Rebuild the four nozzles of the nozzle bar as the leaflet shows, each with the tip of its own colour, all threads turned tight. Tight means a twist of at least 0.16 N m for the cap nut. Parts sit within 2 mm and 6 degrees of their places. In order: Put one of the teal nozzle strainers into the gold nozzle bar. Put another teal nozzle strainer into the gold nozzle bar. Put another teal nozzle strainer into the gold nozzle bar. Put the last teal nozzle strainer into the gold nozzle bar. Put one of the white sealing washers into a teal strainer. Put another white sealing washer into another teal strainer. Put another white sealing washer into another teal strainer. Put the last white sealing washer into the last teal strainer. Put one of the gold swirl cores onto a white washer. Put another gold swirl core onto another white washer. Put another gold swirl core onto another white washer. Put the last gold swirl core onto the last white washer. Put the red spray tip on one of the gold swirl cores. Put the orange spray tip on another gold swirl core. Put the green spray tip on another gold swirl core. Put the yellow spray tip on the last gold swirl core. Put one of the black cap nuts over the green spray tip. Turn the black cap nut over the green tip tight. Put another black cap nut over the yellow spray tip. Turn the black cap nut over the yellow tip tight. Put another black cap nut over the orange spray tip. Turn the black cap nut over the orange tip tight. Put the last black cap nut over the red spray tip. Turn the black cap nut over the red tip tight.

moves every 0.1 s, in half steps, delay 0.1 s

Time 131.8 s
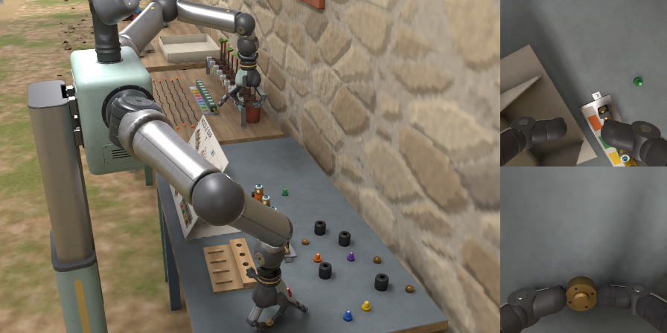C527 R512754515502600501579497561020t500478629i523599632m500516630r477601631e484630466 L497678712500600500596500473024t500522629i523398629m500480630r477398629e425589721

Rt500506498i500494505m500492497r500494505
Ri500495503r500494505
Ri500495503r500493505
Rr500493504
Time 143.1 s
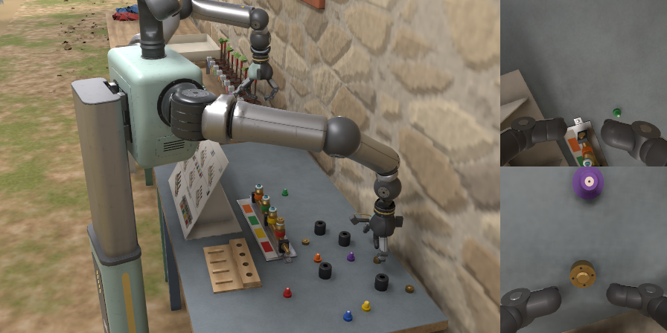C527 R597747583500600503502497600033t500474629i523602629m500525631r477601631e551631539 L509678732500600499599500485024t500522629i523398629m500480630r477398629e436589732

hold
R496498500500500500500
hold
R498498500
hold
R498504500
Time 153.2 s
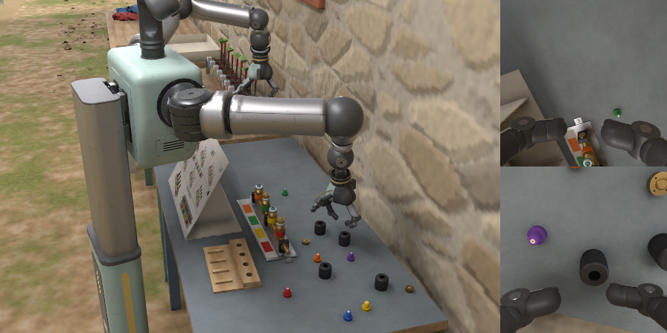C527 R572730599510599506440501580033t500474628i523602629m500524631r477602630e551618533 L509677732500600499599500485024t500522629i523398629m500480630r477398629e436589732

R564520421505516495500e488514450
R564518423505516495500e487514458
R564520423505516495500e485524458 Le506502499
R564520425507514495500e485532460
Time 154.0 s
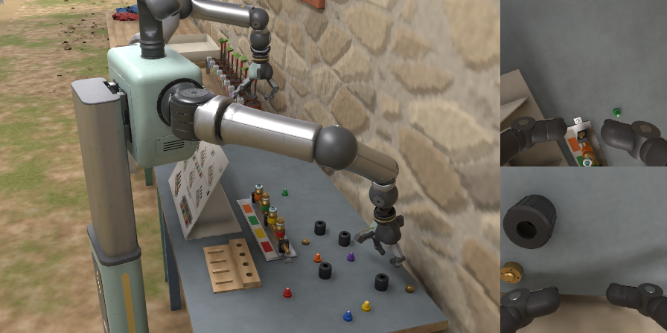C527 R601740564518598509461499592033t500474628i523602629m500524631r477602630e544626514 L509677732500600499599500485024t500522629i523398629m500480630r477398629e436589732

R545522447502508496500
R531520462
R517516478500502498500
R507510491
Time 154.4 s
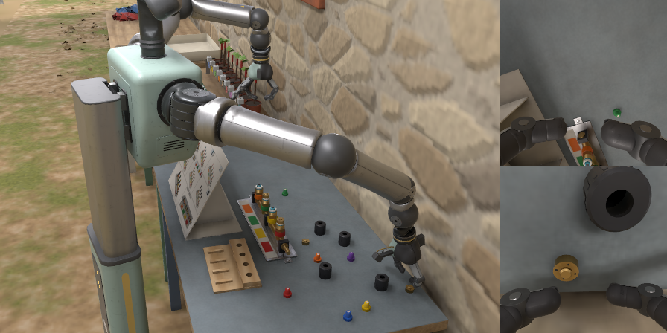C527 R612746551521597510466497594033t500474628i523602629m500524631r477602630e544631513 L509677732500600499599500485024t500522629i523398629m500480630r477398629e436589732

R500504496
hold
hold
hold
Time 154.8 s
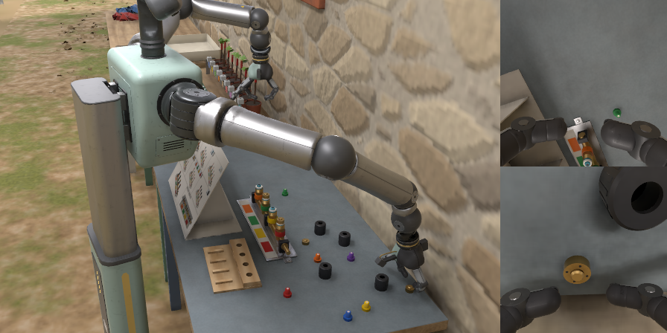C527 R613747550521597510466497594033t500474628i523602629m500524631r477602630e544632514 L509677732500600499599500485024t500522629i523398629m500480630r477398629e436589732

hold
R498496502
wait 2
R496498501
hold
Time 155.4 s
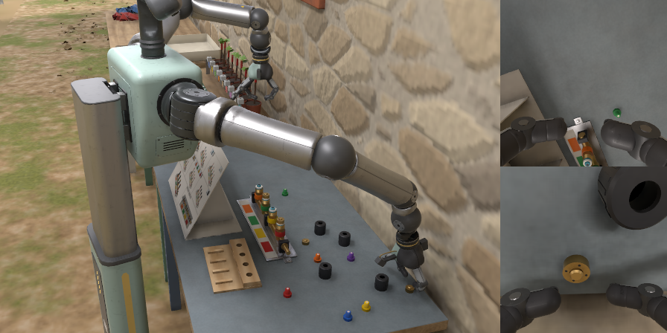C527 R613747550521597510466497594033t500474628i523602629m500524631r477602630e544632514 L509677732500600499599500485024t500522629i523398629m500480630r477398629e436589732

R498500500
R499506496
R497514494502500498500
R497522494
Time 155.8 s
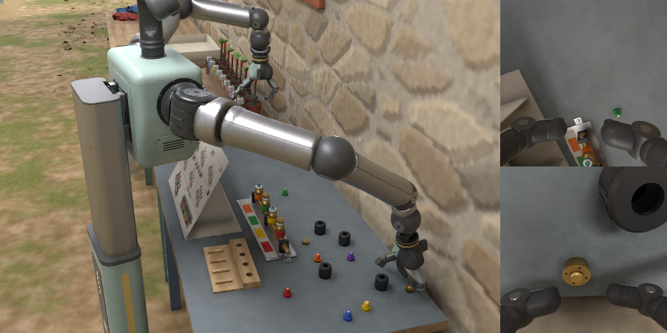C527 R613748550521597510466497594033t500474628i523602629m500524631r477602630e544632514 L509677732500600499599500485024t500522629i523398629m500480630r477398629e436589732

R497524496
R498516500500500500500
R498510500
hold
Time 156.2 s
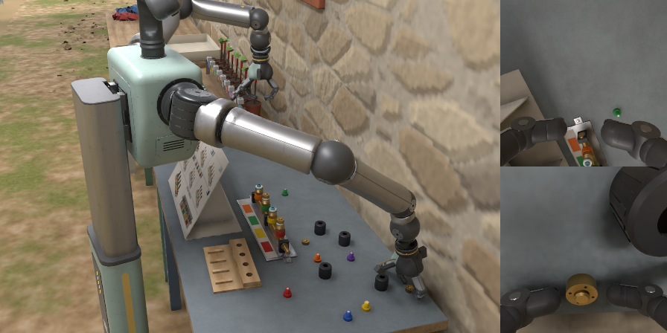C527 R613753549522597511466497594033t500474628i523602629m500524631r477602630e544635515 L509677732500600499599500485024t500522629i523398629m500480630r477398629e436589732

hold
Rt500502500m500498500
Rt500505500m500495500
hold
Rm500495500
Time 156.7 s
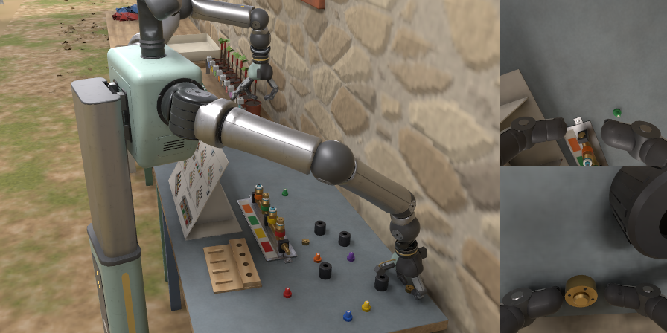C527 R613753549522597511466497594028t500476628i523602629m500522631r477602630e544636516 L509677732500600499599500485024t500522629i523398629m500480630r477398629e436589732

Rt500503500m500495500
Rm500495500
Rt500503500m500495500
Rt500499500m500498499
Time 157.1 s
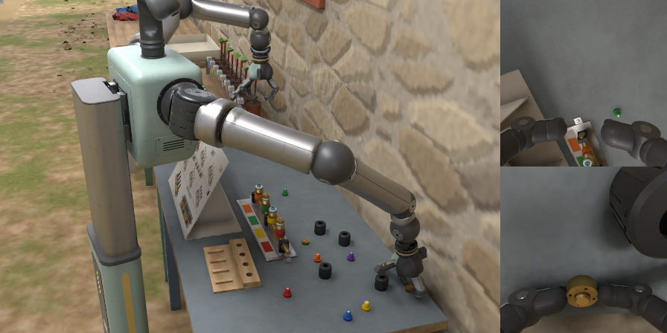C527 R613753550522597511466497594021t500479629i523602629m500517631r477602630e544636516 L509677732500600499599500485024t500522629i523398629m500480630r477398629e436589732

Rt500501498i500497503m500496497r500497503
Rt500503498i500494505m500493496r500494505
Ri500494505
Rt500506498i500494505m500493497r500494505
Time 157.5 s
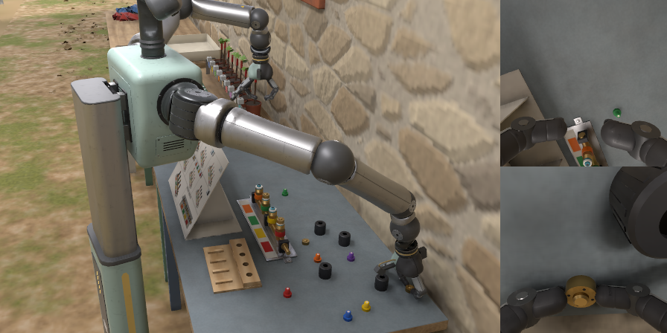C527 R613753549522597511466497594019t500479628i523599632m500516630r477599633e544636516 L509677732500600499599500485024t500522629i523398629m500480630r477398629e436589732

Ri500494505r500494505
Ri500494505r500493505
Ri500494505m500493497
Ri500494505
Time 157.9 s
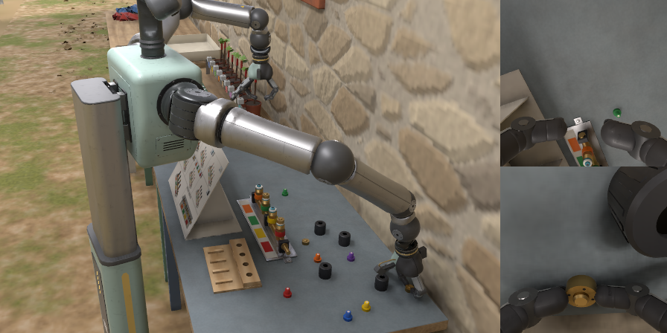C527 R613753550521597511466496594019t500479629i523597634m500516630r477591638e544635516 L509677732500600499599500485024t500522629i523398629m500480630r477398629e436589732

R496490500i500493505r500496503
R494478503i500492506r500495503
R482466516498496500500e503478494
R466460532498492500500i500496503r500499500e499468490
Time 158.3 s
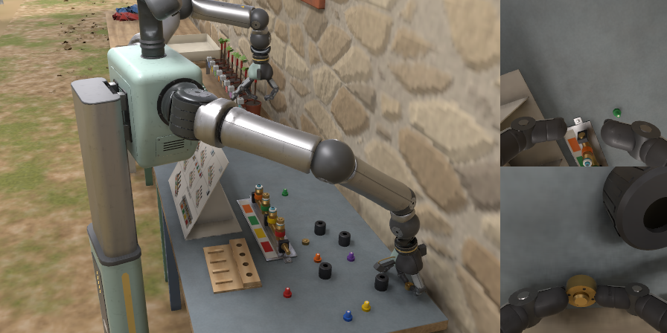C527 R612750550521597511466497594019t500479629i523591639m500516630r477586642e544634514 L509678732500600499599500485024t500522629i523398629m500480630r477398629e436589732

R449458550500490500500i500499501r500499500
R436458563500486502500r500498501
R429462570498484502500r500496502
R427466572498482500500
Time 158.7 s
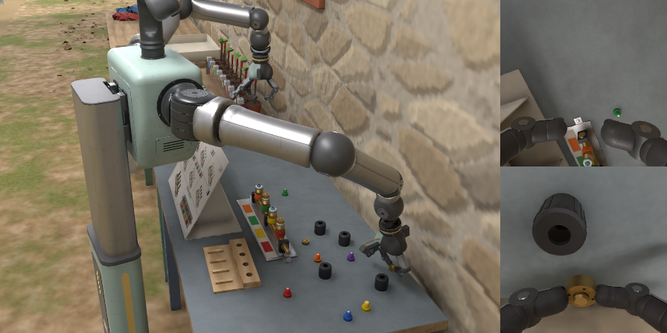C527 R601742562520597512458497591019t500479629i523588641m500516630r477584642e543628510 L509677732500600499599500485024t500522629i523398629m500480630r477398629e436589732

R426470573500480500500e507484511
R427472572500480502500r500497501e511484522
R427472572500480502500e513486526
R427472572500478502500
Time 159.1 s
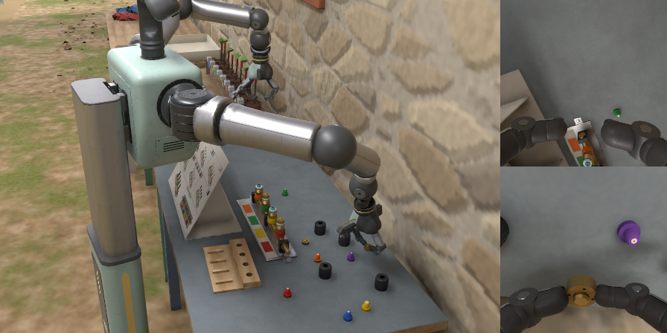C527 R585736578518597514445498583019t500479629i523588641m500516630r477580644e543624512 L509678732500600499599500485024t500522629i523398629m500480630r477398629e436589732

R426472573500478502500m500493497r500498501
R425472571500478500500
R425472569500476500500
R423474567500478500500e518488551
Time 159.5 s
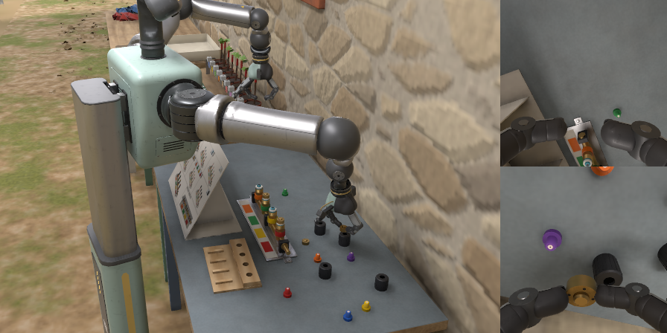C527 R569730595515597517432498573019t500480629i523588641m500516630r477578645e546622518 L509678732500600499599500485024t500522629i523398629m500480630r477398629e436589732

R421476567500478500500e517488557
R419476567500478500500e519492561
R416480560500480502500e514494562
R415484554502480500500e513496560
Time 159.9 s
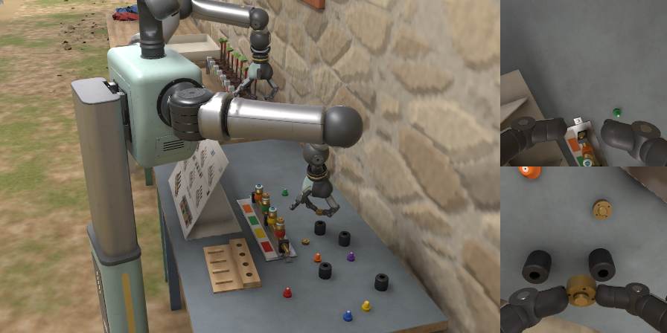C527 R552725610512597519420498560019t500480629i523588641m500516630r477578645e550620529 L509677732500600499599500485024t500522629i523398629m500480630r477398629e436589732

R416486544502482500500
R417490536500484500500
R414496530502486500500
R412504523502488500500
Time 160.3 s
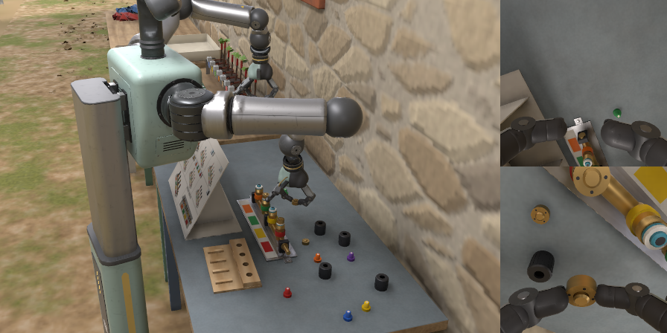C527 R533722620509597521413497549019t500480629i523588641m500516630r477578645e552619542 L509678732500600499599500485024t500522629i523398629m500480630r477398629e436589732

R423508519500490500500
R444512513500492500500
R467514506
R486512500
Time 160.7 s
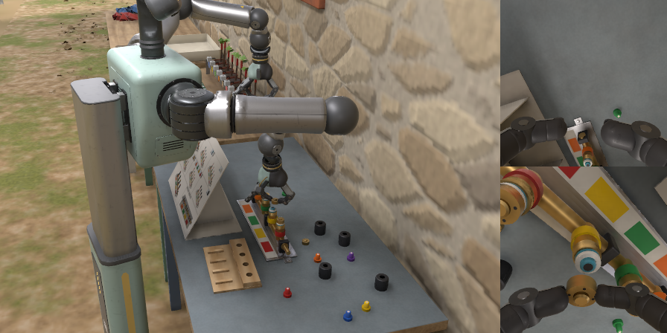C527 R518725624508597522410497543019t500480629i523588641m500516630r477578645e552623553 L508678732500600499599500485024t500522629i523398629m500480630r477398629e436589732

R496506498
hold
hold
R498498498
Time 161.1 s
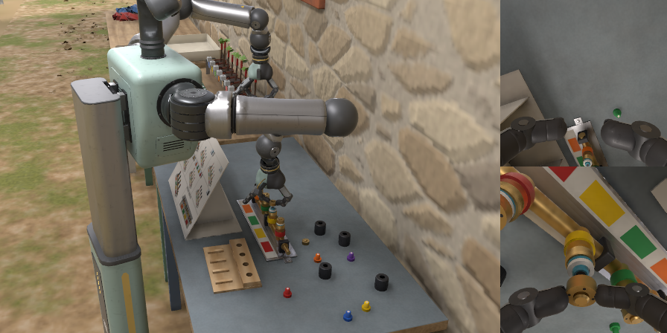C527 R518726624507597522410497543019t500480629i523588641m500516630r477578645e552624555 L509678732500600499599500485024t500522629i523398629m500480630r477398629e436589732

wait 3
R500500496
hold
hold
R498498498
hold
R498500498500500498500
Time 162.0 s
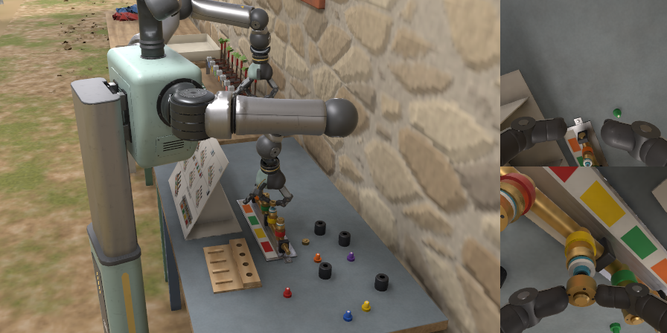C527 R518726624507597522410497543019t500480629i523588641m500516630r477578645e552625554 L509678732500600499599500485024t500522629i523398629m500480630r477398629e436589732

R498502498499500496500e502494514
R498504498497500494500
R498506500497500492500
R498510502497500494500
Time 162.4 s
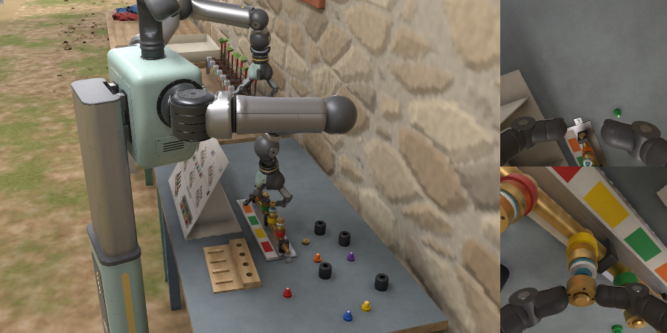C527 R518727624511597521410501543019t500480629i523588641m500516630r477578645e552624557 L509678732500600499599500485024t500522629i523398629m500480630r477398629e436589732

R498514500
R498514498
R499510496
hold
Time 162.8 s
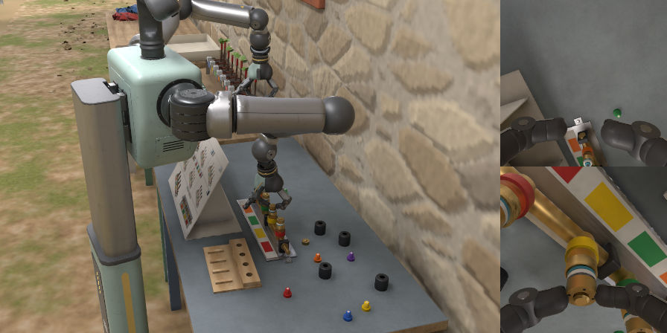C527 R517730625513597519410503543019t500480629i523588641m500516630r477578645e551626561 L509678732500600499599500485024t500522629i523398629m500480630r477398629e436589732

Rt500506497m500493498
hold
hold
hold
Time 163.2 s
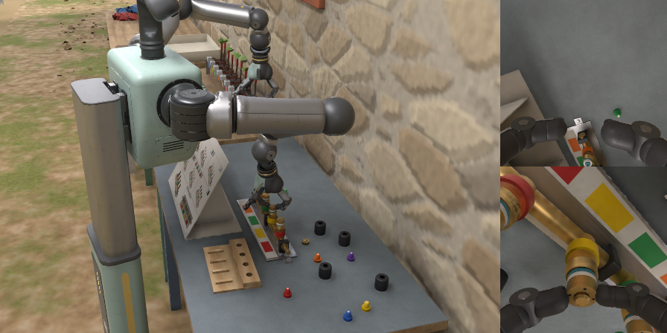C527 R517730624513597519410503543018t500480628i523588641m500516631r477578645e551626561 L509678732500600499599500485024t500522629i523398629m500480630r477398629e436589732

hold
Rt500503499i500501500m500496499
Rt500499500m500499500
Rm500501500
Rt500499500
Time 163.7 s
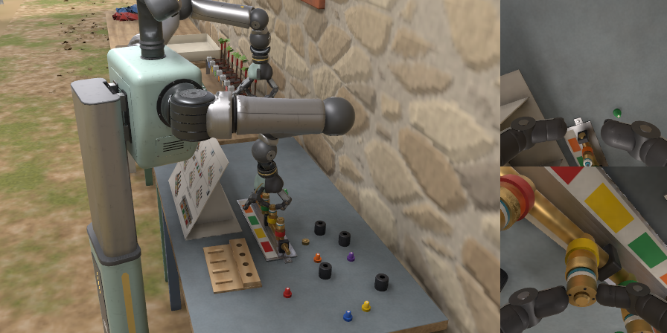C527 R517730624513597519410503543020t500479629i523588641m500516631r477578645e551626561 L509678732500600499599500485024t500522629i523398629m500480630r477398629e436589732

Rt500499500i500499501m500501500
Rt500499500m500501500
Rt500495500i500500501m500505499r500502499
Rt500494500i500507495m500507499r500513493
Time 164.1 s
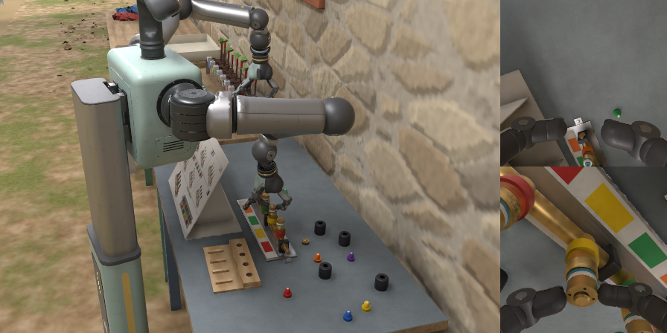C527 R517731624513597519410503543022t500478629i523588641m500518631r477578645e551626561 L509678732500600499599500485024t500522629i523398629m500480630r477398629e436589732

Rt500496500i500510493m500505499r500516491
Rt500499500i500508494m500502500r500516490
R498494498t500501500r500513491
R500484498i500506495r500510492
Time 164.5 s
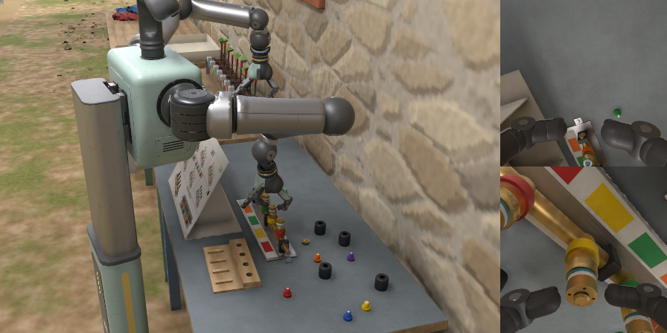C527 R517730624513597519410503543032t500474628i523595636m500523630r477593637e551626561 L509678732500600499599500485024t500522629i523398629m500480630r477398629e436589732

R500472498t500500501i500507494m500501500r500507494
R502466496500496498500
R507472493498488498500
R516484488494478497500
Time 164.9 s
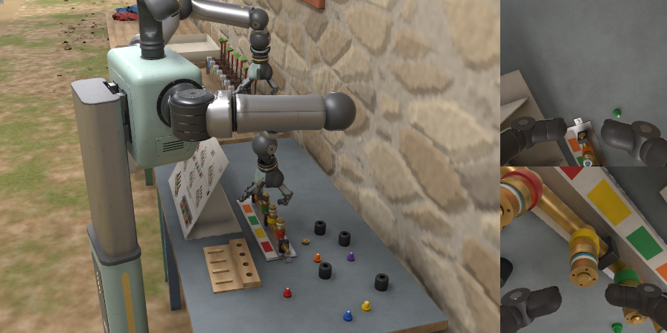C527 R518725624513597520409504541032t500474629i523601630m500524630r477602630e552623560 L509678732500600499599500485024t500522629i523398629m500480630r477398629e436589732

R522492483493466495500
R529496479491456493500e503480478
R531498480491448493500
R529498481489444493500
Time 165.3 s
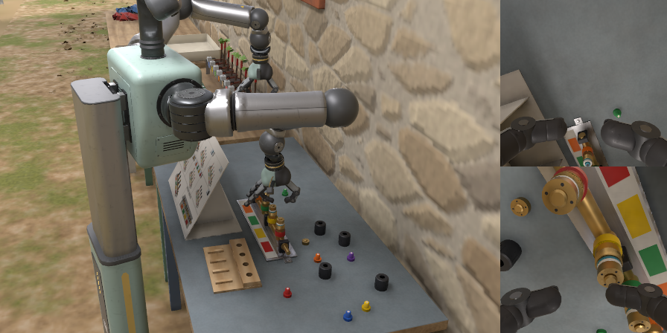C527 R524723621512598517401510514032t500474629i523602629m500524630r477602629e552619556 L509677732500600499599500485024t500522629i523398629m500480630r477398629e436589732

R527500479489440493500
R526498483491442493500
R524500483491444495500e499484490
R520500484491448495500
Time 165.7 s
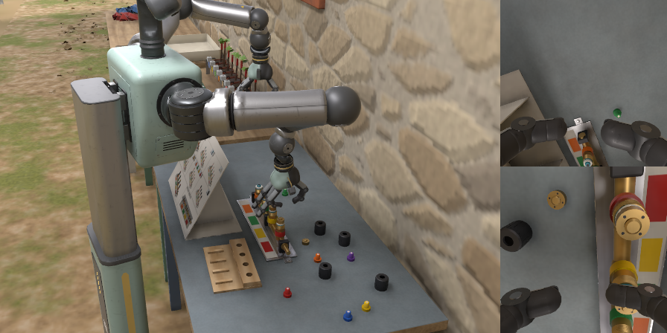C527 R530723617510598514406514469032t500474629i523602629m500524630r477602629e552616551 L509678732500600499599500485024t500522629i523398629m500480630r477398629e436589732

R518500486491450495500
R516502486493456495500
R516502488494460497500
R513502490494462497500
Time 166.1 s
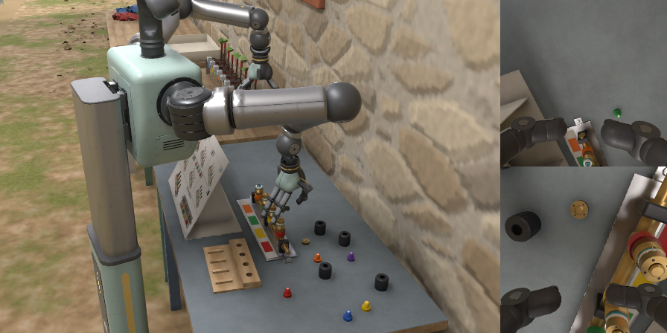C527 R534724614509599511423514437032t500474629i523602629m500524630r477602629e552613549 L509678732500600499599500485024t500522629i523398629m500480630r477398629e436589732

R513504490494462497500
R511506491494462497500
R511508491494462497500e500492504
R511508489494462497500
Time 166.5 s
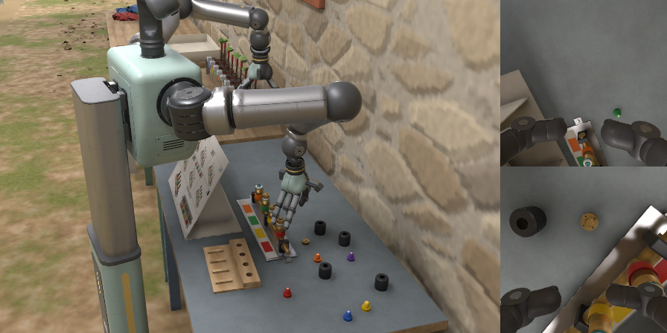C527 R537725613508599510445512417032t500474629i523602629m500524630r477602629e552612548 L509678732500600499599500485024t500522629i523398629m500480630r477398629e436589732

R511508491494462497500e500506500
R509510491494462499500e501522494
R509512491494462499500e502516498
R509512493494460499500e502514502
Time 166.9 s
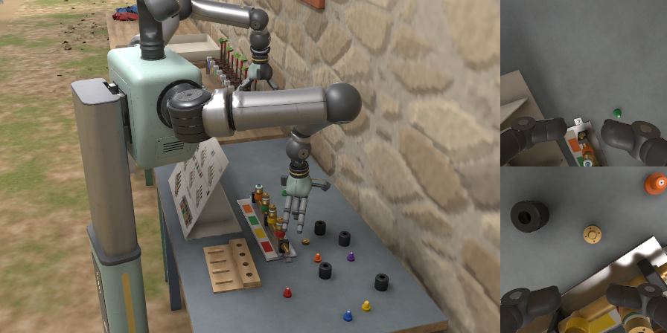C527 R539728611507600507472509405032t500474629i523602629m500524630r477602629e552613548 L509678732500600499599500485024t500522629i523398629m500480630r477398629e436590732

R507514495496460500500e501524494
R507516493496458500500e501526494
R507514493494456499500
R507518493494456499500
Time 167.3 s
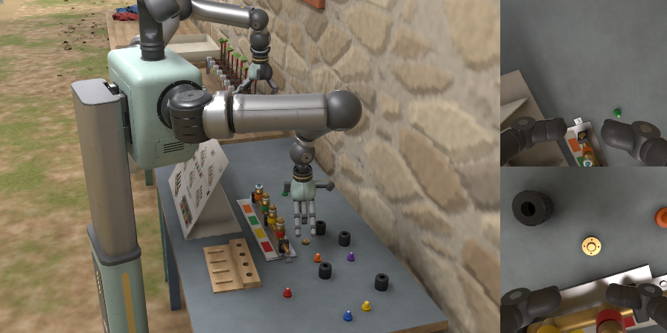C527 R542731610505600505503505400032t500474629i523602629m500524630r477602629e552617547 L509677732500600499599500485024t500522629i523398629m500480630r477398629e436590732

R505522495494454499500e501514510
R504522497496454500500e501524504
R504524497496454500500e501522506
R505524495494452501500e501516512
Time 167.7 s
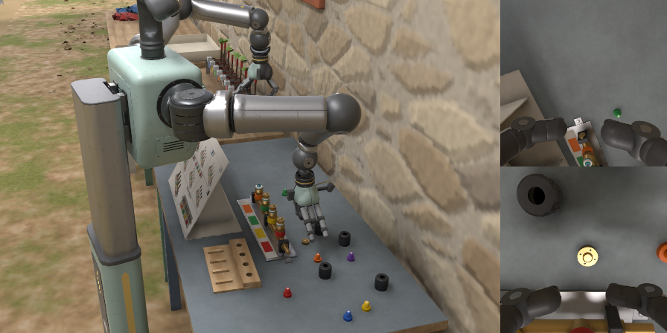C527 R543736609505600503537501407032t500474629i523602629m500524630r477602629e552620548 L509677732500600499599500485024t500522629i523398629m500480630r477398629e436589732

R503528494494450501500e499528510
R502530498496448501500e499530510
R500532498496452501500
R500530498496462501500
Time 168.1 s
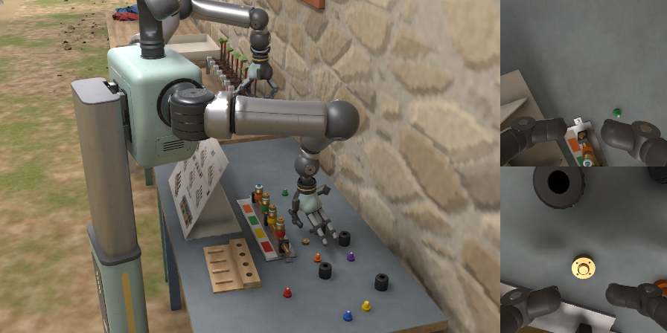C527 R544743608503600500569498428032t500474629i523602629m500524630r477602629e552625550 L509678732500600499599500485024t500522629i523398629m500480630r477398629e436589732

R500522498498474502500
R498512498500484500500e500512504
R498504498500492500500e498514500
hold
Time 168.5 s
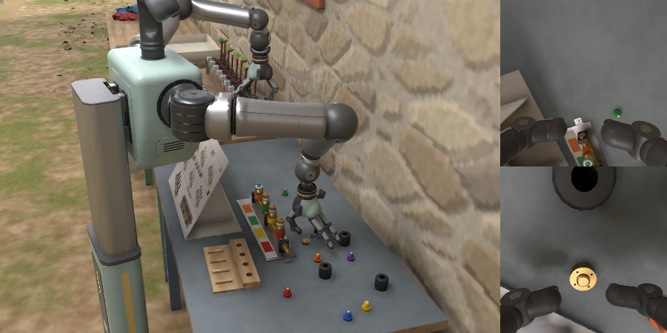C527 R544748608502600498581497441032t500474629i523602629m500524630r477602629e552627553 L509678732500600499599500485024t500522629i523398629m500480630r477398629e436589732

hold
hold
hold
R500508498
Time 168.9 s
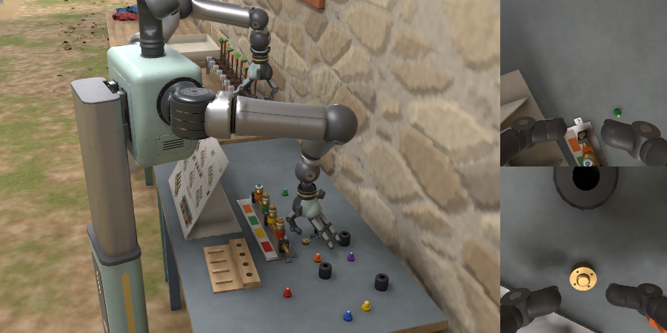C527 R544747608502600498581497442032t500474629i523602629m500524630r477602629e552628553 L509678732500600499599500485024t500522629i523398629m500480630r477398629e436589732

R500518496500500498500
R499526496
R498526498
R500518498500500500500
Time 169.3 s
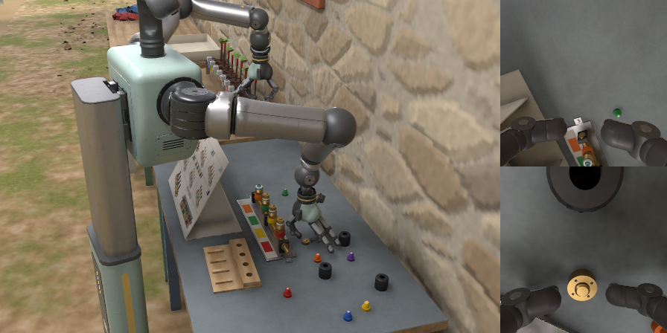C527 R544752608503600498581497442032t500474629i523602629m500524630r477602629e551631553 L509678732500600499599500485024t500522629i523398629m500480630r477398629e436589732

R500508498
R498502500
hold
hold
Rt500502500m500499501
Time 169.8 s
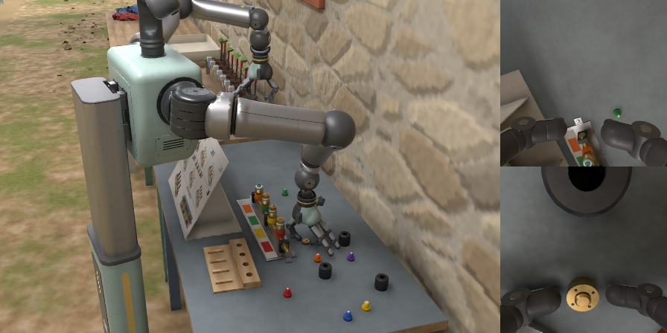C527 R544754608503600498581497442032t500474629i523602629m500524630r477602629e551632554 L509678732500600499599500485024t500522629i523398629m500480630r477398629e436589732

Rt500505500m500495500
Rt500505500
Rm500495500
Rt500503500m500495500
Rm500495500
R498500498t500500499m500499500
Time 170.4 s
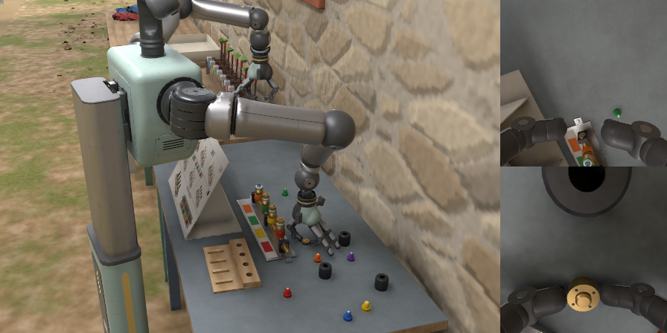C527 R544754608503600498581497442023t500479629i523602629m500519631r477602629e551632554 L509678732500600499599500485024t500522629i523398629m500480630r477398629e436589732

Ri500499501m500497498r500500501
Rt500502498i500496504m500495497r500496503
Rt500504498i500494505m500492496r500494505
Ri500494505m500493497r500492507
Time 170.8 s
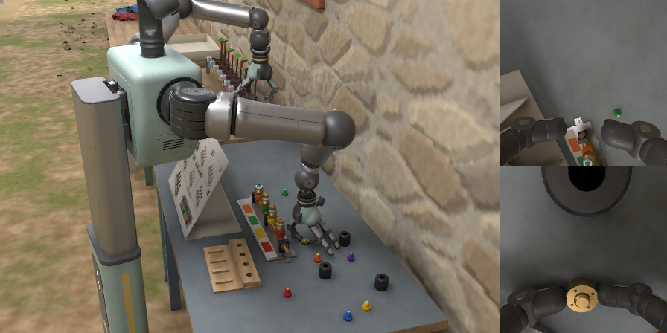C527 R544754608503600498581497442021t500478629i523602630m500517630r477602629e551632554 L509678732500600499599500485024t500522629i523398629m500480630r477398629e436589732

Rt500505498i500492506m500493497r500494505
Ri500494504r500496503
Rt500506498m500493497r500496503
Ri500497502r500496503
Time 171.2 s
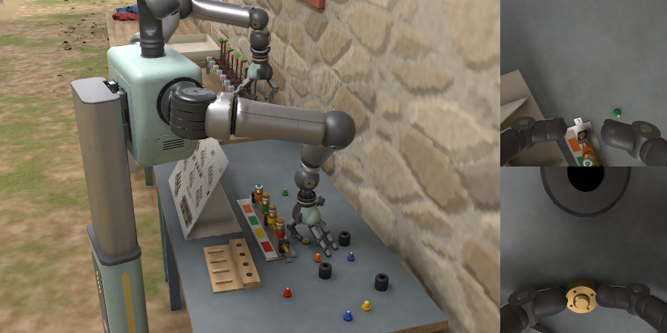C527 R544754608503600498581496442019t500479628i523592638m500516630r477593637e551632554 L509678732500600499599500485024t500522629i523398629m500480630r477398629e436589732

R498498498
R496490500
R496480503
R492464519
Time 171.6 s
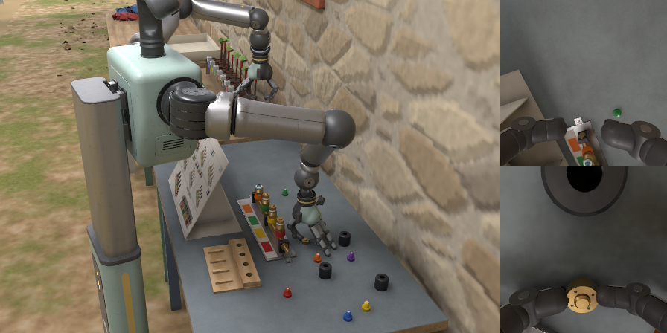C527 R544753608504600498581496442019t500480629i523588641m500516630r477590639e551632554 L509678732500600499599500485024t500522629i523398629m500480630r477398629e436589732

R483450538500498500500
R476444560500496500500
R471444575
R467446585500496500500
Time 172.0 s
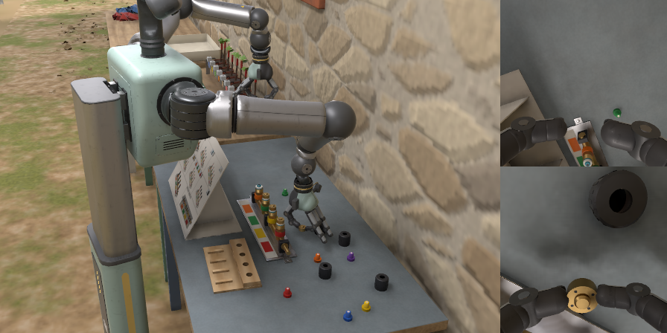C527 R541743616503600498582497443019t500480629i523586642m500516630r477589640e551627560 L509677732500600499599500485024t500522629i523398629m500480630r477398629e436589732

R465450586
R465452584500496500500
R463452586500496500500
R455456583500496500500
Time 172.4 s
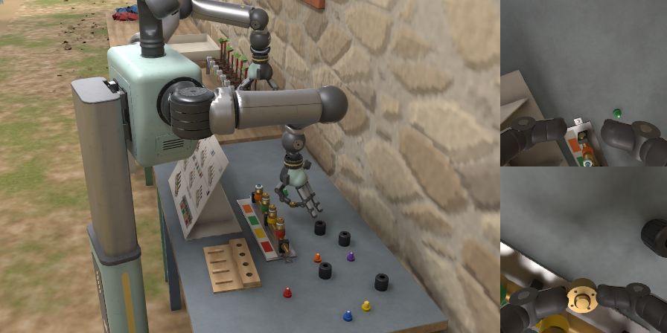C527 R534732636503600498583497445019t500480629i523586642m500516630r477589640e548623576 L509678732500600499599500485024t500522629i523398629m500480630r477398629e436589732

R452460579500496500500
R449468566
R447476554502496500500
R441486537
